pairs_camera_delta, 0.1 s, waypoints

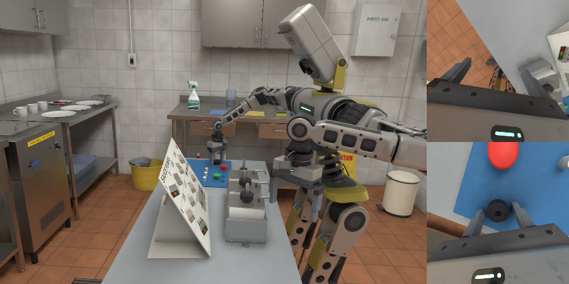R 19 108 1700, -3 96 28, -77 16 -62, 62. L 202 165 775, -3 96 28, -67 -23 70, 110. Base. Camera 607, 2 -96 -29

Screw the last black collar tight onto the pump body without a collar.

R: rotation rx=-0.1 ry=+0.7 rz=+0.1 grip=-22 | L: position x=+0 y=-1 z=+0 rotation rx=+0.1 ry=+0.6 rz=-0.1 | base forward=+1 left=+0 turn_left=+0.0
